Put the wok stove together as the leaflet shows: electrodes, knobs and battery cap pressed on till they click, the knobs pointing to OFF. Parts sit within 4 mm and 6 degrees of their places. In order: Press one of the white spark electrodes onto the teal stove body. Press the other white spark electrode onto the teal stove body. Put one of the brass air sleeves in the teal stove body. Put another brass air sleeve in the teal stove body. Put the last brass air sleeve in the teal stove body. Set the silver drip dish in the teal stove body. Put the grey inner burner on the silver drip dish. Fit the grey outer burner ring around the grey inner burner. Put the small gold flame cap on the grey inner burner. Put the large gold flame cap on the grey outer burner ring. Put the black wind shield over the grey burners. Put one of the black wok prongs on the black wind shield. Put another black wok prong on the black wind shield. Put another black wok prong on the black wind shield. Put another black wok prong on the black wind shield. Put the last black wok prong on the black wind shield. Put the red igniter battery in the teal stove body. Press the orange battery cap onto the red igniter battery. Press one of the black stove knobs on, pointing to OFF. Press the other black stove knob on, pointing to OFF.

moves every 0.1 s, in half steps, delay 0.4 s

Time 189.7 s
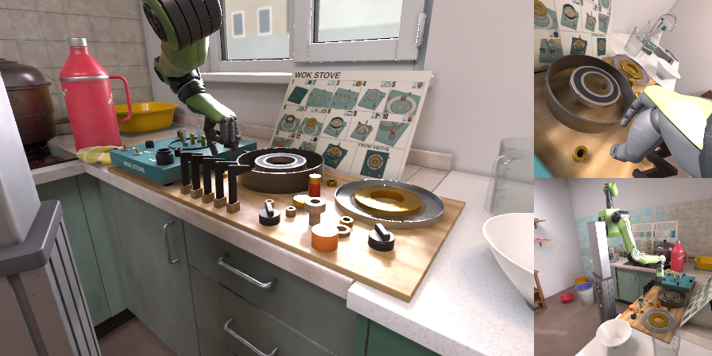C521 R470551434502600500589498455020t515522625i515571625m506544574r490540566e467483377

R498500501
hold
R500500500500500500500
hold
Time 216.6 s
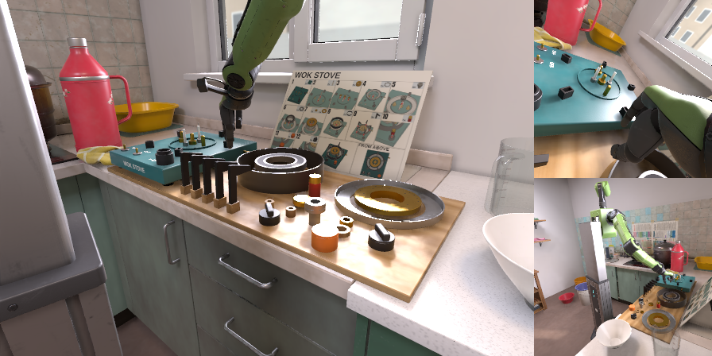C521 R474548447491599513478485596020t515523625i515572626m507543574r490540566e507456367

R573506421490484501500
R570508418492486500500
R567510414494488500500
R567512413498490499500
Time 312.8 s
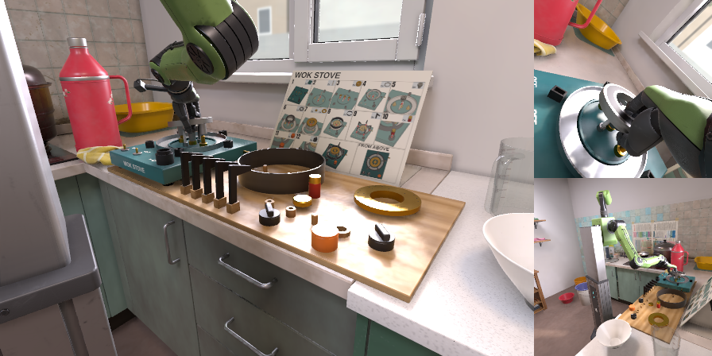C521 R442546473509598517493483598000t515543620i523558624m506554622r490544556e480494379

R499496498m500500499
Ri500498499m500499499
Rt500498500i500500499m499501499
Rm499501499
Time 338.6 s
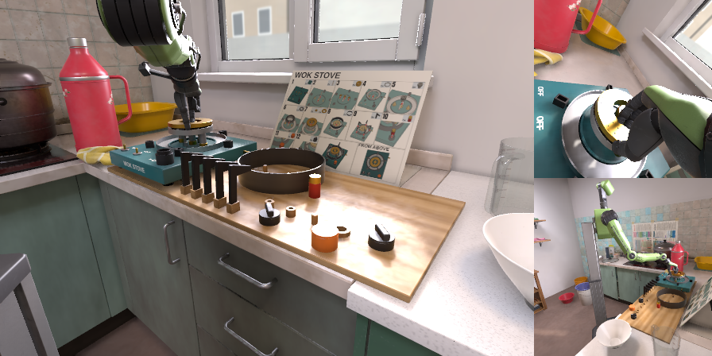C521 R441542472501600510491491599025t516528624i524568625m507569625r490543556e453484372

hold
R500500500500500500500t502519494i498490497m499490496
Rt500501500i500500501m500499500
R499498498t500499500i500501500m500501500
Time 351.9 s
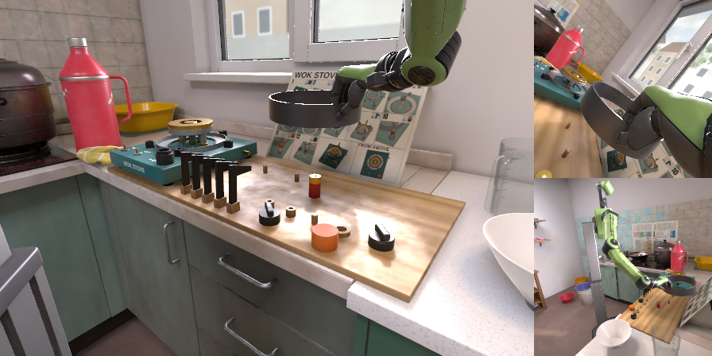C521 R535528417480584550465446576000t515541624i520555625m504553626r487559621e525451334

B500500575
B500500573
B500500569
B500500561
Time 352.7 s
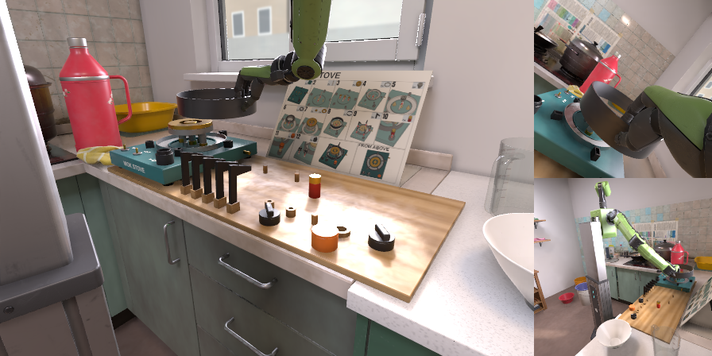C521 R478528459461584537435446553000t515541624i520555625m504553626r487559621e508451377

hold
R504498499
hold
hold
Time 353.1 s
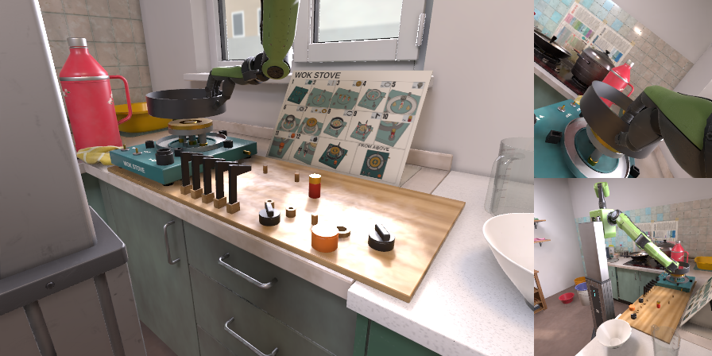C521 R461528465456584532429446545000t515541624i520555625m504553626r487559621e499451389

hold
R497510497501504504500
R496524495501510504500
R493544491500518506500
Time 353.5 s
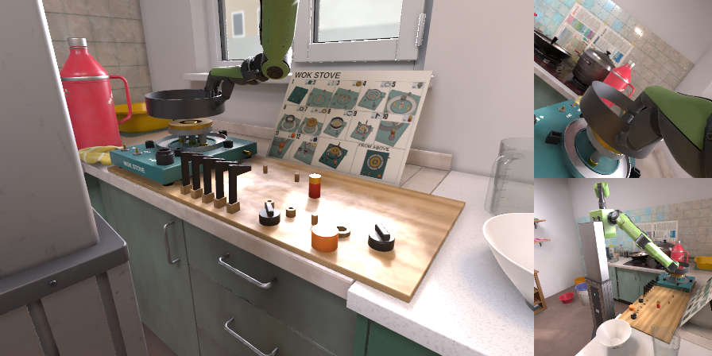C521 R461528465456584532429446545000t515541624i520555625m504553626r487559621e498451390

R491558490500524506500
R489552491500520506500
R492534494499512504500t500524489m501491495r500499500
R496518499
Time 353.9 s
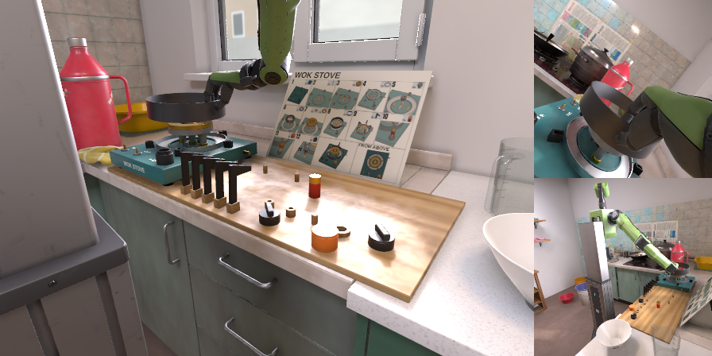C521 R461532465457584534432445549000t514541624i520555625m504553626r487559621e497454389

R500506500501502502500
hold
R500496500502500501500r500497499
hold
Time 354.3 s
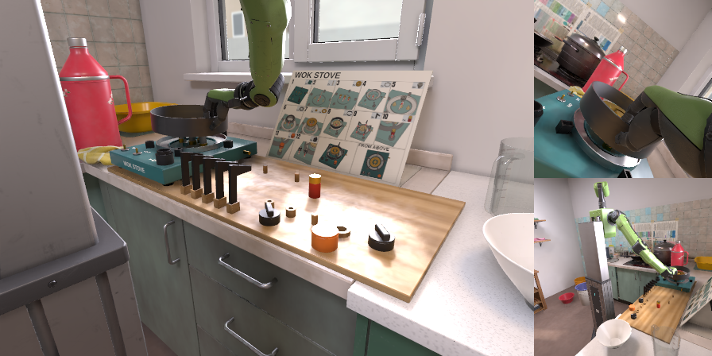C521 R459541463459583538441444558000t514541624i520555625m504553626r487559622e491463384

R500502500
R501508502504502501500
R499510502
R498508501503502503500
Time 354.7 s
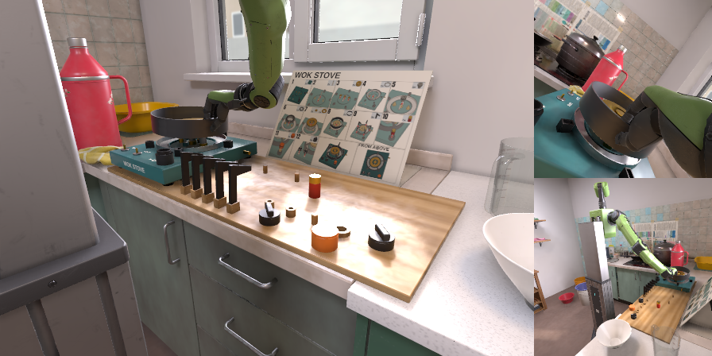C521 R459542463459583538441444558000t514541624i520555625m504554626r487559622e490464384

R498510499502502501500
R498510499502502501500
R498510499502502501500
R498510499502502501500
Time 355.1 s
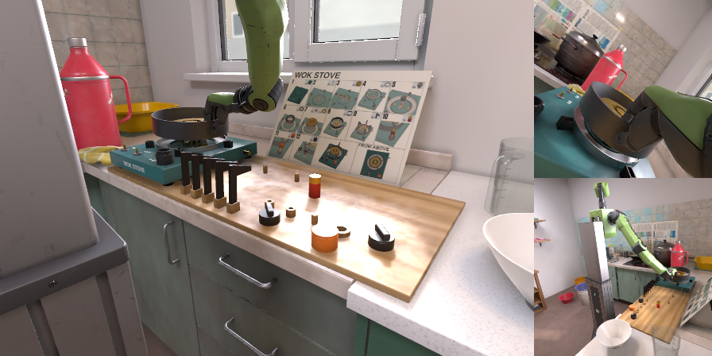C521 R459543464460582540442443558000t514541624i520555625m504554626r487559622e489465384

R498510499501502502500
R498508499500502500500
R498508499501502498500
R496508499499502498500
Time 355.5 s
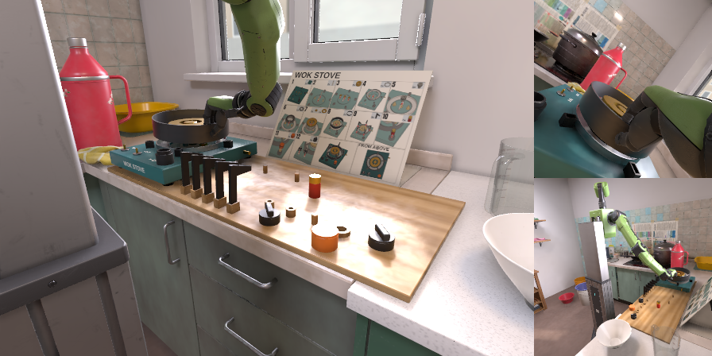C521 R459546463460582541443443559000t514541624i520555625m504554626r487559622e487467384

R494506500499502496500
R496506499496502495500
R496508499499502496500
R496508499499502498500
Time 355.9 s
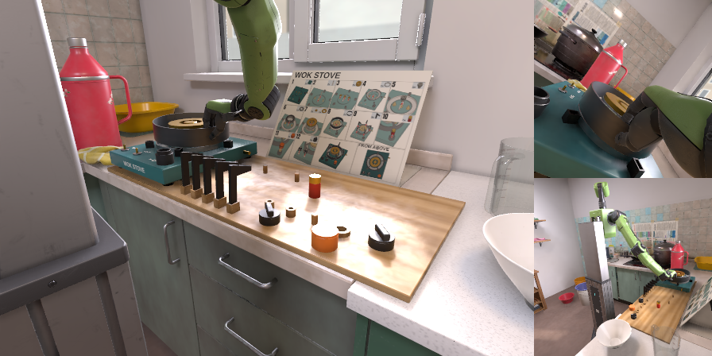C521 R458548463462583541443444561000t514541624i520555625m504554626r487559622e486468383

R496508499500504500500
R496508499500504500500
R496508501502502499500
R498506501502502499500
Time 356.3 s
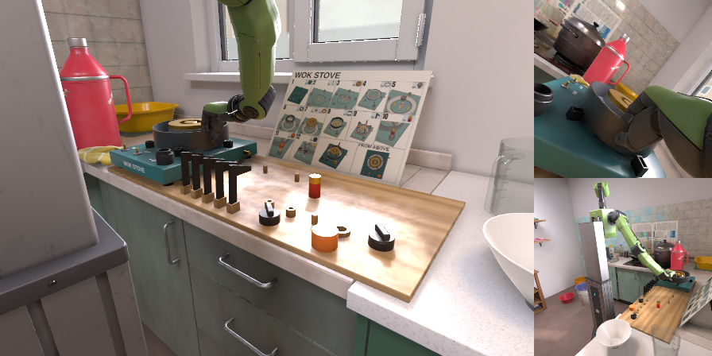C521 R457550462466585540443448563000t514541624i520555625m504554626r487559622e487468382

R498504501
hold
R500500500
hold
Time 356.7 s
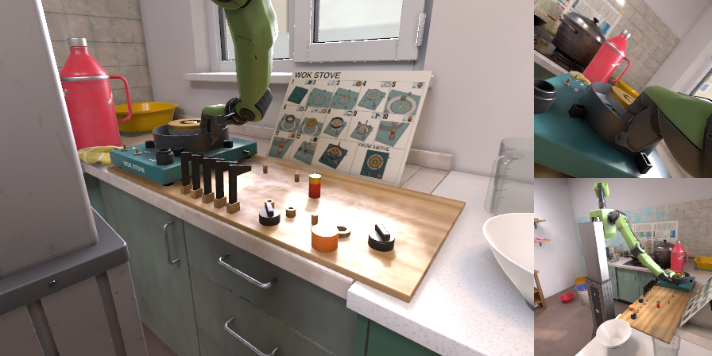C521 R457552462468586540443449565000t514540624i520555625m504554626r487559622e486469382

R500502500500500500500t500518493i500490496m500493497
R498500501t500506498i500496499m500498499r500499500
Rt500499500i500501500m500501500r500501500
R498498501502498501500t500498500i500502500m501502500r500502500
Rt500497500i500503500m500503500r500504500
Rt500497500i500504500m500504500r500505500
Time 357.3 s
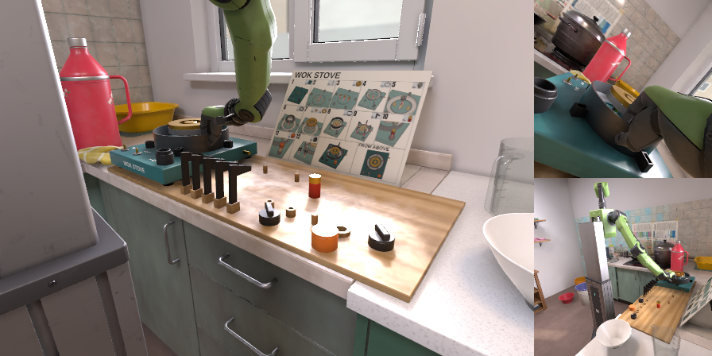C521 R457552462469586540444450565000t514541624i520555625m504554626r487559622e486469381

Rt500492499i500507500m500508499r500506500
R501494502500498500500t500492499i500504500r501502500
R502486501500494500500t500495500r501499500
R502472501500490500500t500499500i501500500m500501500
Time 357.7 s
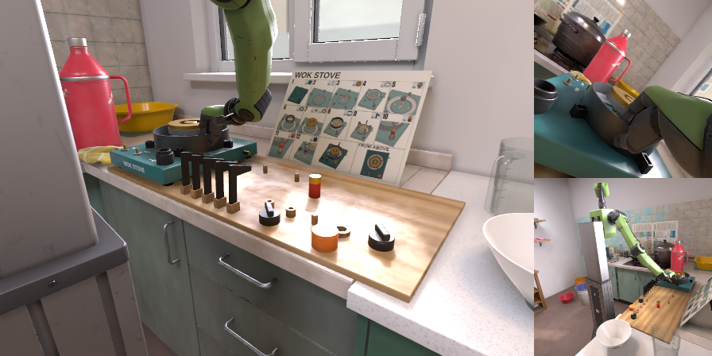C521 R456552462468586540443449565005t515537625i520558625m504556626r487561622e486469381

R500464500500488500500
R500466500500488500500
R499474498500490500500
R498484499498494501500
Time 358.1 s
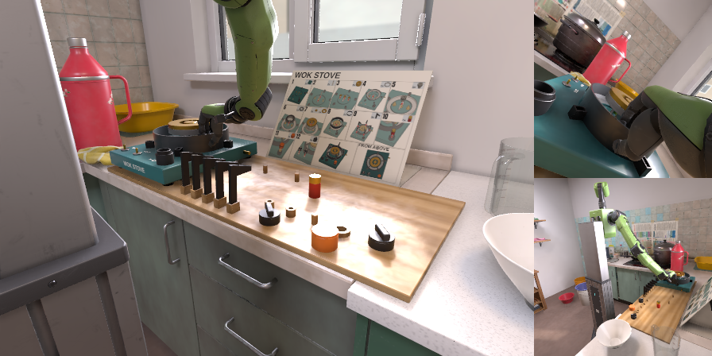C521 R456550462468586540442449564019t514529624i520563625m504563625r487565622e487468382

hold
R500500500
hold
hold
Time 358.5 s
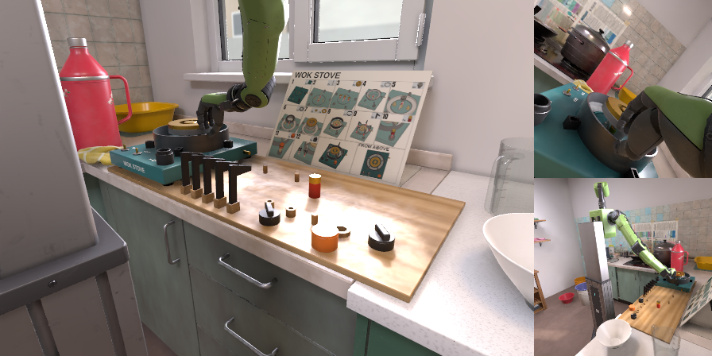C521 R456543462465586537437449559018t515530624i521563625m504563625r488564622e492463383

Rt500496502i500507502m500503501r500499499
Rt500483503i501520503m500513502r501489493
Rt500469501i502533501m501528502r502477474
Rt501465497i502533497m502531500r502477455
Rt501474496i501522496m502529498r501490456
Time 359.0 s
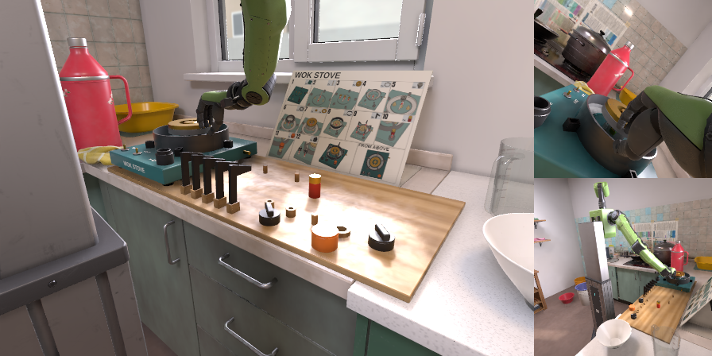C521 R456543462464586536437449559018t515530624i521563625m504563625r488564622e493462383

Rr500500473
Rt500495499r500502490
Rr500500497
hold
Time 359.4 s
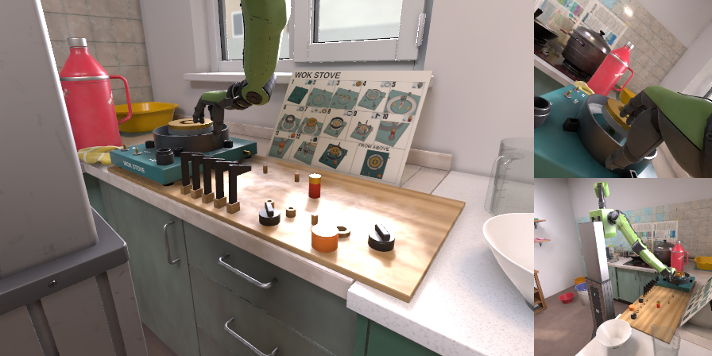C521 R456543462464586536437449559064t514507627i523590628m504584628r489545604e493462383

hold
R497496497499496496500t500504501i500493501m500496499
R495492491496494495500t500511501i500485501m500488499
R494490485493494491500t500511501i500486501m500489500
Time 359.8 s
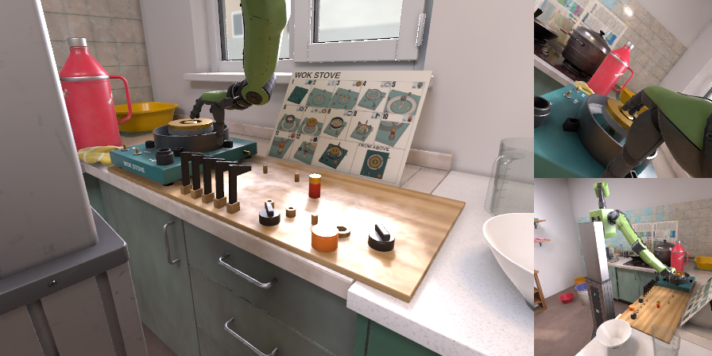C521 R456543462464586536437449559096t515488623i523605624m506606626r490540567e493462383

R493490481493492490500t500513500i500489500m500487500
R492492477493492490500t500512500i500489500m500488500
R493494475493494490500t500512500i500489500m500488500
R492498473492494488500t500513500i500489500m500488500
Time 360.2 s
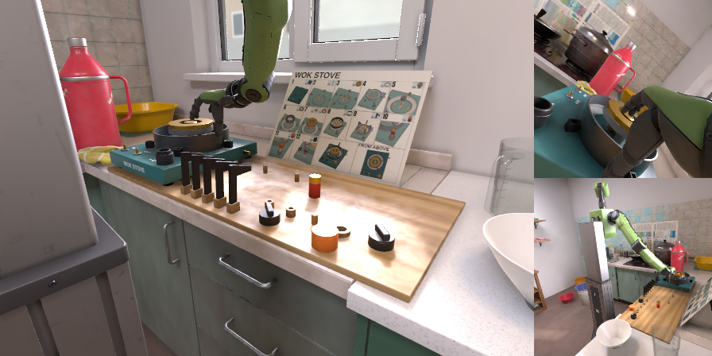C521 R456542461466587535435451558091t515493624i523597626m506601625r490540566e494460383

R492498473492494488500t500511500i500488500m500488500
R494498471492494488500t500510500i500487500m500488500
R494498471494494487500t500509500i500492500m500488500
R493498469494496487500t500510500i500494500m500495500
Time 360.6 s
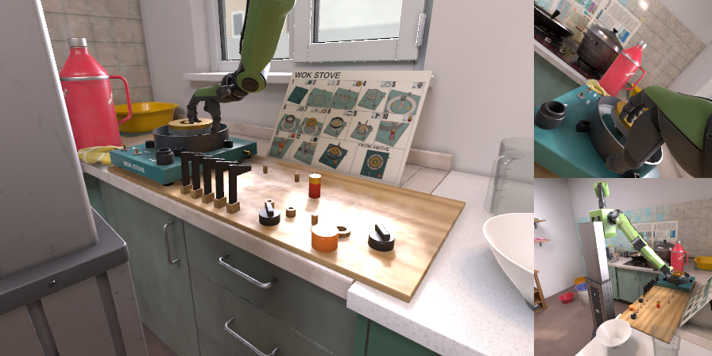C521 R455540456472591529428460557060t515508624i523582626m506585625r490540566e499454382

R493498467494496487500t500508500m500495500
R493500467494496487500t500504500m500497500
R494500464494496487500t500501499i500497499m500498499
R494498464494496487500t501509497i500494498m500495498r500501498
